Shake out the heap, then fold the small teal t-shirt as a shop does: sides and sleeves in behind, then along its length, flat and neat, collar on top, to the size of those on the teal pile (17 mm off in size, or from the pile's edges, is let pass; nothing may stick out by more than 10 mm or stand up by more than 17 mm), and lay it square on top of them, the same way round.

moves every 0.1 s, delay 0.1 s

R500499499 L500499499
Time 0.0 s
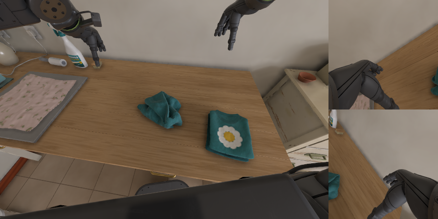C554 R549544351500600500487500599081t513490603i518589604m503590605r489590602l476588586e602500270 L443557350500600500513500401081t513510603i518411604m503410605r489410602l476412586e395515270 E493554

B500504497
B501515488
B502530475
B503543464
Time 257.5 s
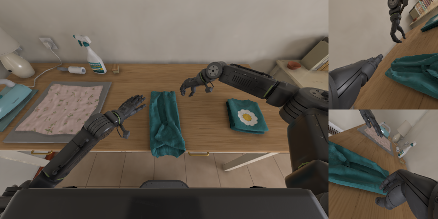C555 R532620359500600500407500536020t512523605i518555605m503555606r490556602l476558592e599565294 L467620327517593533460537416025t547413563i522380582m504371586r485379582l467399574e400610242 E500554

L514511523502493500500l499497496
L517514527502492500500l499496495
L519518529503490500500
L520522530503489499500
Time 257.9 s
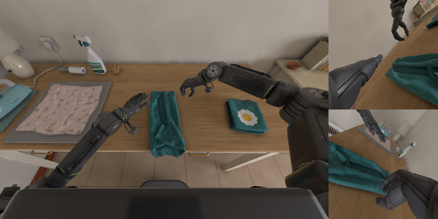C555 R532620359500600500407500536020t512523605i518555605m503555606r490556602l476558592e599565294 L471623333515592535464538415025t547413563i522380582m504371586r485379582l467400576e408615246 E500554

L519526529504488499500
L518529526504488499500
L517532523504488500500
L514534518503489500500
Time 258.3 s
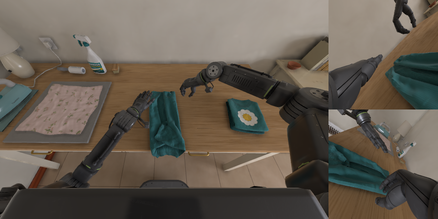C555 R532620358500600500407500536020t512523605i518555605m503555606r490556602l476558592e599565294 L477632345511591540477542412025t547413563i522380582m504371586r485379582l467399574e422622249 E500554

L512535514502492500500
L509535510e521504499
L507535507e509500503
L505533505e502499505
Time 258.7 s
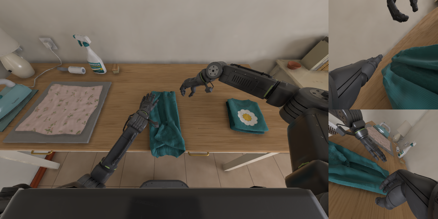C555 R531620358500600500407500536020t512523605i518555605m503555606r490556602l476558592e599565294 L482643350506590543486544411025t547413563i523380582m504371586r485379582l467399574e434625248 E500554

L504530503e502500504
L502523501e504501502
L501514500e504500500
L500506499e502500500
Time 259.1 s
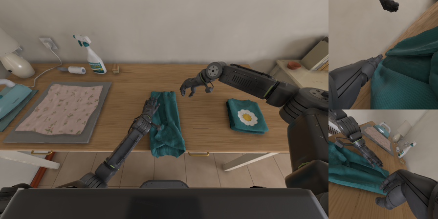C555 R532620358500600500407500536020t512523605i518555605m503555606r490556602l476558592e599565294 L483653352506590544486544411025t547413563i523380582m504371586r485379582l467399574e435625249 E500554

Le500500501
hold
hold
hold
hold
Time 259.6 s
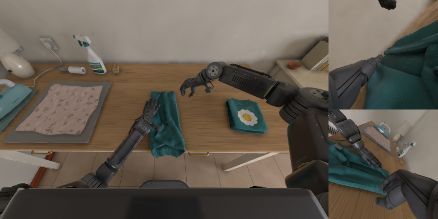C555 R531620358500600500407500536020t512523605i518555605m503555606r490556602l476558592e599565294 L483655352506590544486544411025t547413563i523380582m504371586r485379582l467399574e436625249 E500554

L500500499
L500502499
L500504499
L499505499e499499502
L499505499501500499500e496498503
L499505499e495498505
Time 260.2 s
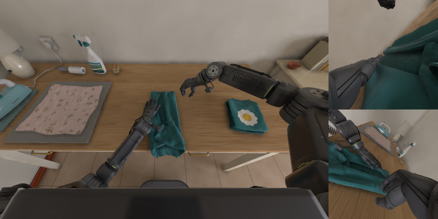C555 R532620358500600500407500536020t512523605i518555605m503555606r490556602l476558592e599565294 L484657352506590544486544411025t547413563i523380582m504371586r485379582l467399574e436625249 E500554

L499505499e496498505
L500505500e498499504
L500506499
L500506499
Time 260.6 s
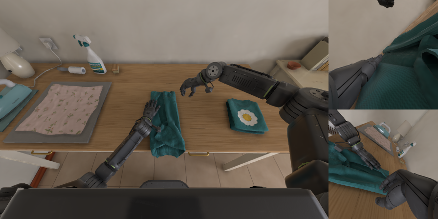C555 R532620358500600500407500536020t512523605i518555605m503555606r490556602l476558592e599565294 L484659352507589544486545412025t547413563i523380582m504371586r485379582l467399574e434625250 E500554

L500506499
L499505499
L499505499
hold
